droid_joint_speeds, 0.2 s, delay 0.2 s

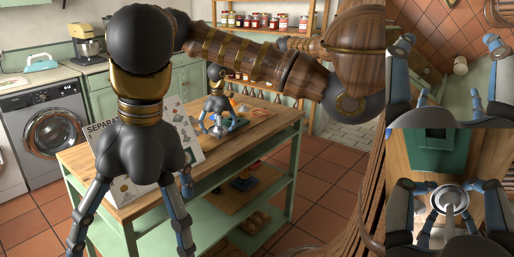R joints 55 82 -100 117 78 -85 -55, 595 -230 865, 0 0 -100, -48 88 0, 89, tips 0 -54 178, 54 1 178, 0 55 179, -55 0 179. L joints -5 106 75 123 -103 -95 -48, 374 637 1156, 13 7 -99, -30 -95 -10, 195, tips 0 110 179, 110 0 179, 0 -110 179, -110 0 179. Torso joints 284. Base. Camera 119 910 1491, 42 -79 -44, -89 -45 -6

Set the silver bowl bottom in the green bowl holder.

[0.33, 0.09, 0.00, -0.02, 0.09, 0.05, -0.36, 0.62, 0.000, 0.000, 0.000, 0.000, 0.000, 0.000, 0.000, 0.000, 0.000, 0.000, 0.000, 0.000, 0.00, 0.00, 0.00, -0.01, 0.00, 0.00, 0.01, 0.00, 0.000, 0.000, 0.000, 0.000, 0.000, 0.000, 0.000, 0.000, 0.000, 0.000, 0.000, 0.000, 0.000, 0.000, 0.000, 0.00]
